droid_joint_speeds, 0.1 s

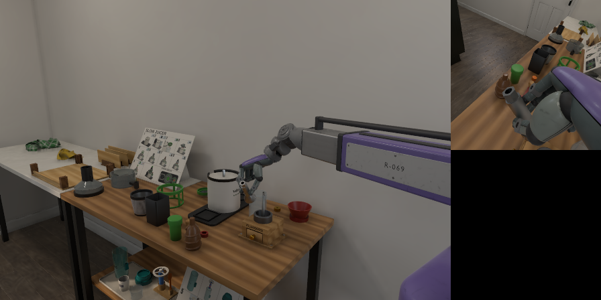R joints 9 88 128 40 -69 -35, 716 34 212, -15 35 -92, 91 42 1, 15, tips 15 31 122, 23 60 122, 5 61 123, -8 28 64, -17 31 56. Torso joints 693. Base. Camera -45 641 596, 80 -55 -25, -57 -82 -1

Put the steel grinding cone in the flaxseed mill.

[0.26, -0.06, 0.048, 0.45, -0.20, 0.22, 1.00, 0.000, 0.000, 0.000, 0.000, 0.000, 0.000, 0.000, 0.000, 0.000, 0.000, 0.000, 0.000, 0.000, 0.000, 0.000, 0.000, 0.000, 0.000, 0.00]
